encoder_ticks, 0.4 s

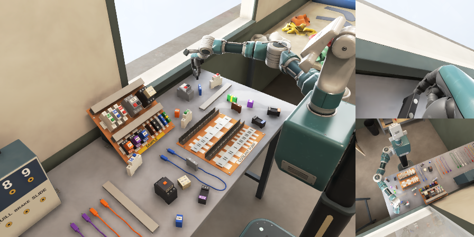R joints 90 38 -93 58 61 -64 57, 749 -316 95, 0 0 -100, 86 -50 0, 32, tips 14 15 124, 15 79 125, 6 45 62, -10 43 56, -22 42 51. Torso joints 614. Base. Camera -50 722 883, 51 -56 -65, -76 -66 -3
3069,2485,989,2705,2741,1316,2702,32,14,15,124,15,79,125,6,45,62,-10,43,56,-22,42,51,614,0,0,2048

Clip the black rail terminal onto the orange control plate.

3069,2642,1019,2942,2851,1403,2423,16,15,31,121,16,62,123,6,44,63,-11,44,55,-22,42,51,614,0,0,2048
